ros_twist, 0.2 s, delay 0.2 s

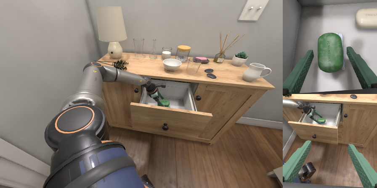R 366 -75 467, 36 70 -61, 81 -56 -17, 80. L 518 430 60, 51 -26 -82, -59 -80 -11, 72. Camera 87 70 593, 43 63 -65, 83 -56 0

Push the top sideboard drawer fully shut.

right_twist: {linear: {x: 0.000, y: 0.000, z: 0.000}, angular: {x: 0.00, y: 0.00, z: 0.00}}
right_gripper: {position: 0.080}
left_twist: {linear: {x: -0.032, y: -0.049, z: 0.148}, angular: {x: 0.02, y: 0.02, z: 0.29}}
left_gripper: {position: 0.072}
